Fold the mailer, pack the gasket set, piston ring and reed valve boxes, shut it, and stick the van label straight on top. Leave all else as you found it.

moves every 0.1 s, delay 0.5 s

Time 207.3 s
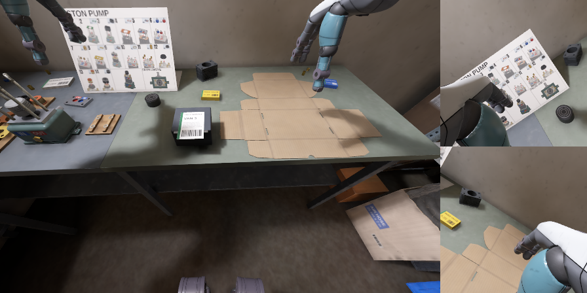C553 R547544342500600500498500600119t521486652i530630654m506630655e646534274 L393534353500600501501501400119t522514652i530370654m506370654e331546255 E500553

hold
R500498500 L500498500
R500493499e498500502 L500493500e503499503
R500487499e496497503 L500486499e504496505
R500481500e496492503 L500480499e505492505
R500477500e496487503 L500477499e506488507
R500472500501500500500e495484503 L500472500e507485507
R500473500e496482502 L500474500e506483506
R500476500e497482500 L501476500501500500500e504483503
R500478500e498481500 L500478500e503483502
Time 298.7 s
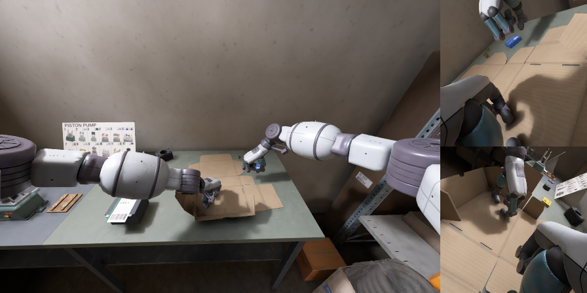C533 R535647398505600500401505488007t524526633i530552580m509554593e609559311 L484656365501600501450501414013t524466631i526419632m509446591e372553308 E500533

hold
hold
R500503501
R499502501
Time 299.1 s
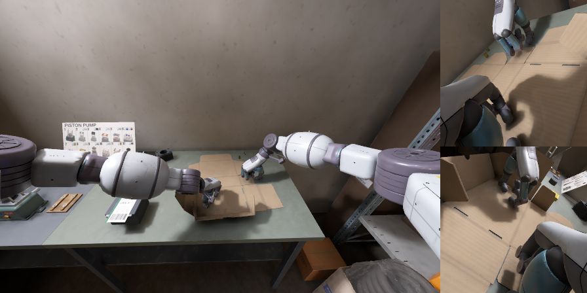C533 R535657398505600500401505488007t524526633i530552580m509554593e606565312 L484656365501600501450501414014t524466631i526419632m509446591e372553308 E500533

R496502501
R492503500
R489503499
R489503499
R492501499e498496502
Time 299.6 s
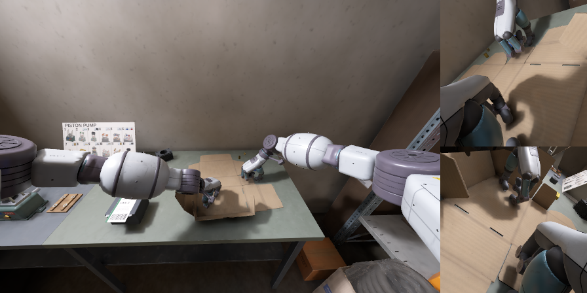C533 R535657398505600501401505488007t524526632i530552580m509554593e606565312 L484656365501600501450501414013t524466631i526419632m509446591e372553308 E500533

R494499500
R495497500
R497495500
R502496500500500500500
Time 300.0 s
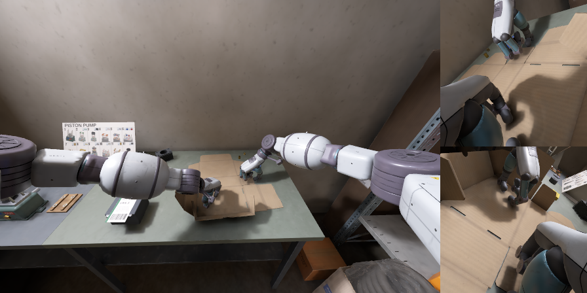C533 R533657398505600501401505488009t524524633i530552580m509554593e605565312 L484656365501600501450501414014t524466631i526419632m509446591e371553308 E500533

R507498501
R507505501
R505510501
R500510501
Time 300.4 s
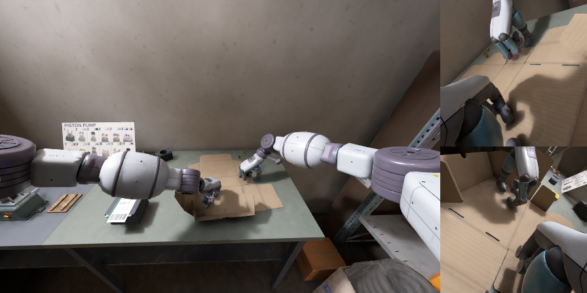C533 R532656397505600501401505488010t524523635i530552580m509554593e605563312 L484656365501600500450501414014t524467631i526419632m509446591e371553308 E500533

R496504501
R492503500
R490503500
R492501500
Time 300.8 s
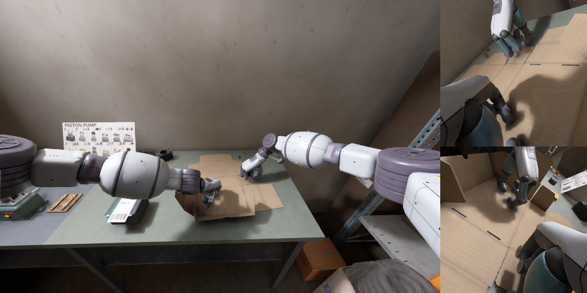C533 R534657398505600501401505488007t524526633i530552580m509554593e606564312 L484656365501600501450501414014t524466631i526419632m509446591e372553308 E500533

R494498500
R495495500
R495492501e500492501
R494487500
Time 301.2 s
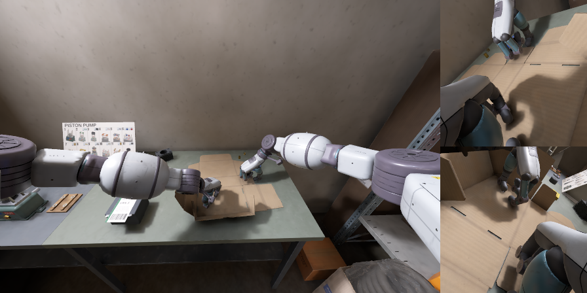C533 R533657398505600501401506488009t525524633i530552580m509554593e605565312 L484656365500600501450501414014t524466631i526419632m509446591e371553308 E500533

R492483500
R489481499
R486480498
R481481498
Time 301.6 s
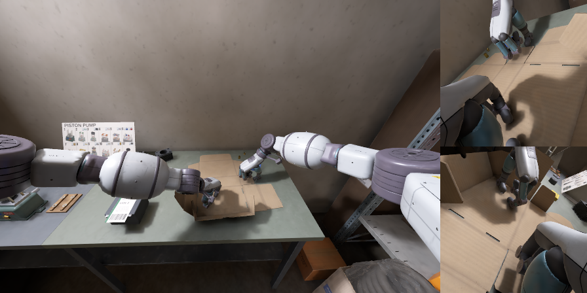C533 R532655397505600501401505488010t524523635i530552580m509554593e605564312 L484656365501600500450501414014t524467631i526419632m509446591e371553308 E500533

R477484498e494489505
R474490497e491491507
R472494497e490494506
R472502497e488500507
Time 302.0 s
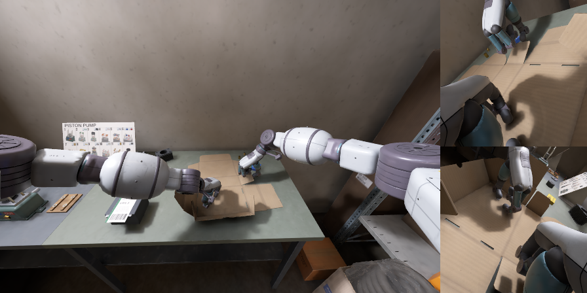C533 R529648397505600501401505489010t524523635i530552580m509554593e606559313 L484656365500600500450501414014t524467631i526419632m509446591e371553308 E500533

R473509497e488504506
R475515498e488507505
R478511499e488505505
R478512498e487506506
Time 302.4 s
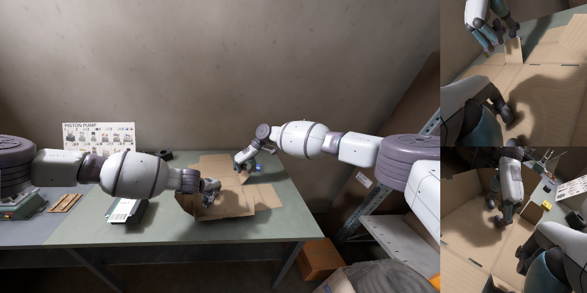C533 R521641397506600501401506488008t524524633i530552580m509554593e603555315 L484656366500600501450501414014t524467631i526418632m509446591e371553308 E500533

R478512498e487506506
R480513499
R482514500
R485519499
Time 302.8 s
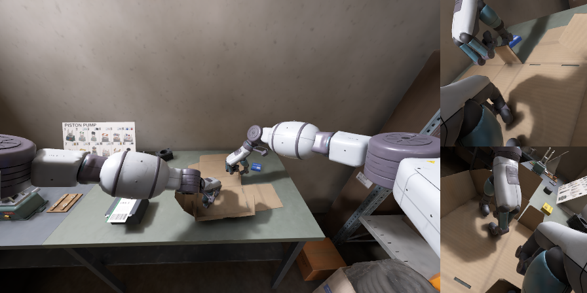C533 R511644395505600501401506488008t524525633i530552580m509554593e598557317 L484656365501600500450501414015t524467631i526418632m509446591e372553308 E500533

R490517500
R505499501
R521477503e517485495
R538471503e527481490
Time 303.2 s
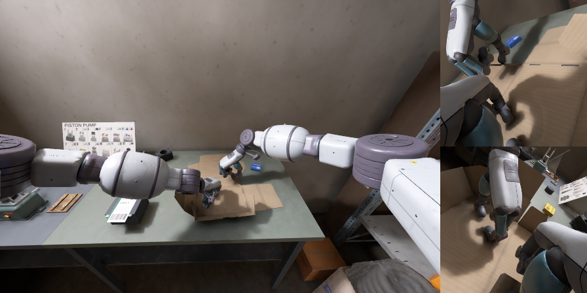C533 R503649394505600501401505488008t524525633i530552580m509554593e593559319 L484656365501600500450501414015t524467631i526418632m509446591e372553308 E500533

R545479498e531486487
R544483486e539487481
R540483472e545485476
R539484466e547486471
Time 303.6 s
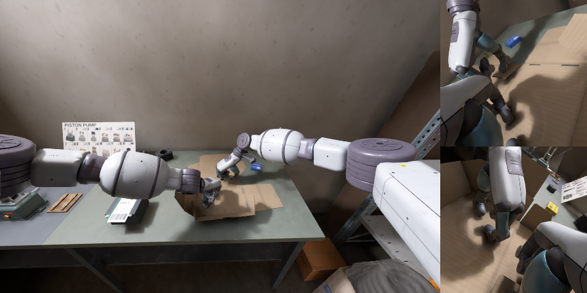C533 R504648394505600501401505488007t524526633i530552580m509554593e594559318 L484656365501600500450501414015t524467631i526419632m509446591e372553308 E500533

R542489466e545490468
R547500471e540496469
R550509476e536501469
R551515478e532505471
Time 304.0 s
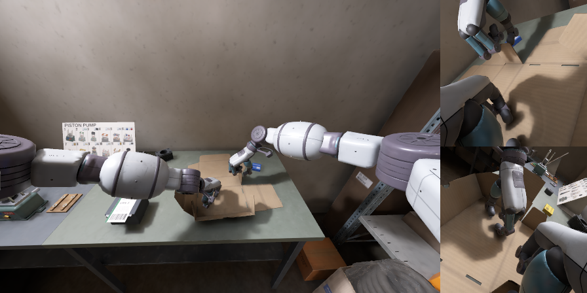C533 R521640388505600501401505488007t524526633i530552580m509554593e610553311 L484656365501600500450501414015t524467631i526419632m509446591e371553308 E500533

R551515480e530504470
R552515479e529504469
R548512481e525503471
R531509487
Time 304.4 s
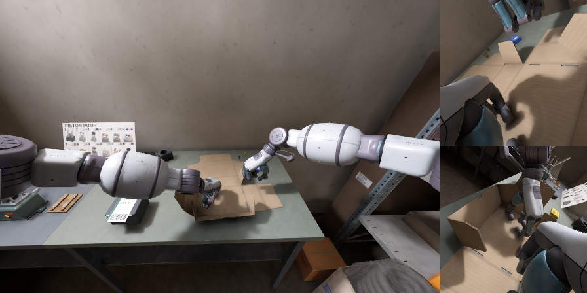C533 R539639377505600502401505488007t524526633i530552580m509554593e627551298 L484656365501600500450501414014t524467631i526418632m509446591e372553308 E500533

R512504496
hold
hold
hold
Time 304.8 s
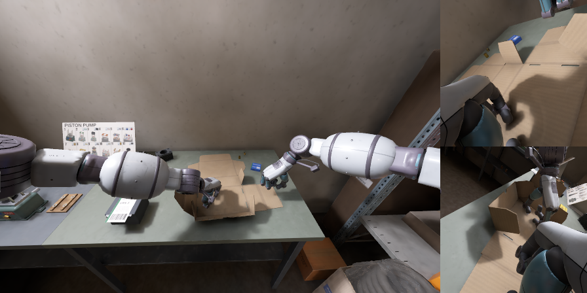C533 R559644368505600501401505488007t524526633i530552580m509554593e639552286 L484656365501600500450501414015t524467631i526418632m509446591e371553308 E500533

hold
hold
R501500501
hold
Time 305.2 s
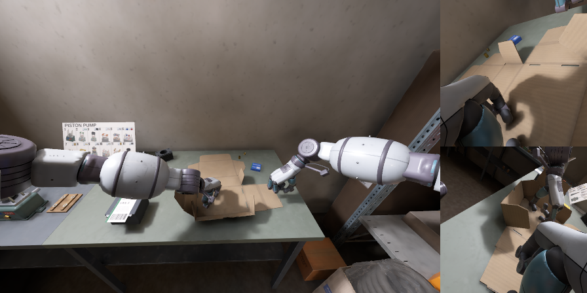C533 R562645366505600501401505488007t524526633i530552580m509554593e640553284 L484656365501600500450501414015t524467631i526418632m509446591e372553308 E500533

hold
hold
R497519502
R496534502
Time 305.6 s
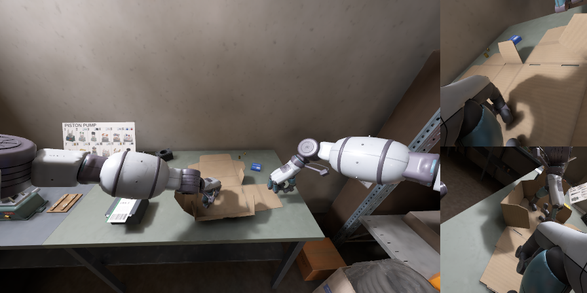C533 R562645366505600501401505488007t524526633i530552580m509554593e640553284 L484656365501600500450501414015t524467631i526418632m509446591e372553308 E500533

R496538501e492515508
R498525501
R496514500
R493507499
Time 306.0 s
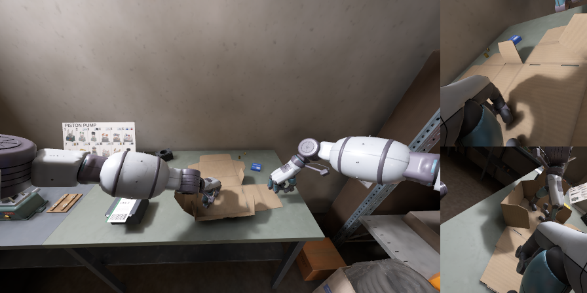C533 R562646367505600501401505488007t524526633i530552580m509554593e640553284 L484656365501600500450501414015t524467631i526418632m509446591e372553308 E500533

R490502500
R490502500
R492500500
R494498500
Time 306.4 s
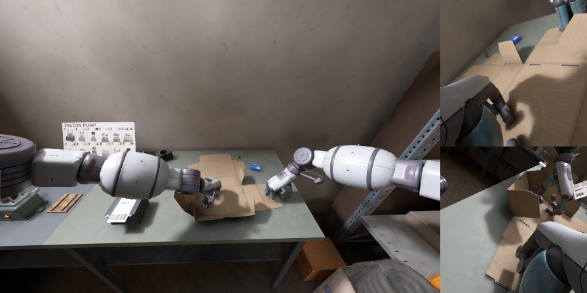C533 R561657366505600501401505488007t524525633i530552580m509554593e637558286 L484656365501600500450501414015t524467631i526418632m509446591e372553308 E500533

R495496500
R496494500
R502495501
R507498502
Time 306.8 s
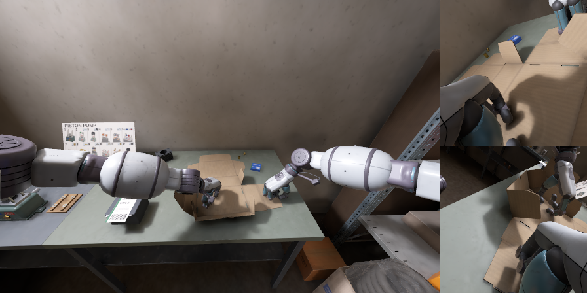C533 R558657366506600501401506488010t524522634i530552580m509554593e636558287 L484656365500600500450501414015t524467631i526418632m509446591e371553308 E500533

R507505502e500499500
R504510501
R500509501
R497505500
